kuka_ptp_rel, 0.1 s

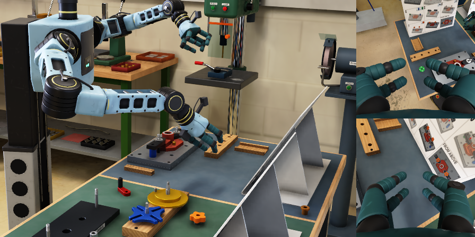R joints 42 72 -54 110 -105 40 -104, 550 -253 126, 58 41 -71, 68 -72 15, 28, tips 19 -24 130, 19 21 130, -19 21 130, -19 -22 130. L joints 68 80 -49 119 -82 61 -92, 510 236 332, 56 -49 -67, -65 -76 0, 29, tips 19 23 109, 19 -23 109, -19 -23 109, -19 22 109. Torso joints 779. Base. Camera 511 -1755 655, -4 96 -29, 100 5 3

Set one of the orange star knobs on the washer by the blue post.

R: PTP_REL {A1 -1.32, A2 3.37, A3 0.19, A4 -0.46, A5 2.08, A6 -2.26, A7 0.07}
R: GRIP(37.0)
L: GRIP(29.0)
